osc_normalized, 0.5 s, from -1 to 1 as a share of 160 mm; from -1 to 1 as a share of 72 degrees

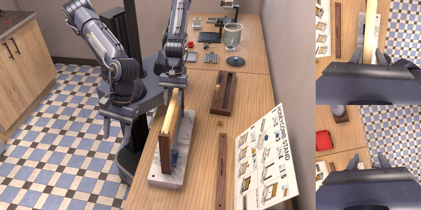R 403 -477 383, 9 -41 -91, -92 -39 9, 58. L 357 -154 287, 18 -31 -93, -86 -51 0, 44. Base. Camera 890 -740 981, -55 51 -66, 72 69 -6

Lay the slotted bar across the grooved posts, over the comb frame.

[0.000, 0.000, 0.000, 0.000, 0.000, 0.000, -0.05, -0.012, 0.019, 0.059, 0.000, 0.000, 0.000, 0.20, 0.000, 0.000, 0.000]
